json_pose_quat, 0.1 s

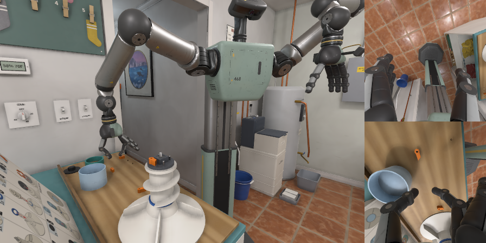R 69 -627 128, -3 6 -100, -22 97 7, 27, tips 0 -23 145, 23 102 129, 0 22 146, -23 98 134. L 382 152 412, 0 0 -100, 0 -100 0, 126, tips 0 76 145, 23 -74 147, 0 -74 147, -23 -74 147. Base. Camera 856 -541 425, -94 28 -20, 28 96 -1
{"right": {"position": [0.069, -0.627, 0.128], "rotation": [0.013, 0.112, -0.993, -0.033], "gripper": 0.027, "thumb": [0.000, -0.023, 0.145], "index": [0.023, 0.102, 0.129], "middle": [0.000, 0.022, 0.146], "ring": [-0.023, 0.098, 0.134]}, "left": {"position": [0.382, 0.152, 0.412], "rotation": [0.000, 1.000, 0.001, -0.001], "gripper": 0.126, "thumb": [0.000, 0.076, 0.145], "index": [0.023, -0.074, 0.147], "middle": [0.000, -0.074, 0.147], "ring": [-0.023, -0.074, 0.147]}, "base": [0.000, 0.000, 0.000]}

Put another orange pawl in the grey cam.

{"right": {"position": [0.026, -0.642, 0.104], "rotation": [0.005, 0.188, -0.982, -0.011], "ring": [-0.023, 0.102, 0.129]}}
